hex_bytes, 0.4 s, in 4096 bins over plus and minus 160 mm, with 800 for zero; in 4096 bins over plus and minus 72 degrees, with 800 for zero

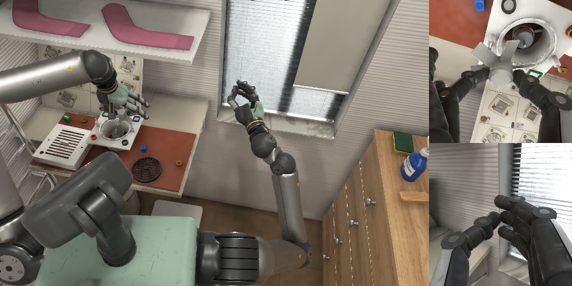R 97 715 818, -28 -10 95, 96 -7 28, 0, tips 0 -8 145, 23 2 146, 0 6 148, -23 2 146. L -291 771 759, 3 97 25, -100 5 -6, 25, tips 0 23 145, 23 -80 144, 0 -20 146, -23 -81 144. Base. Camera 944, 2 77 63, 100 -2 0

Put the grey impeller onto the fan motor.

8057F87FF800800800FFF80080080080080080080080080080080080081199F9C581280783BEB7800800800800800800800800800800800800800800800
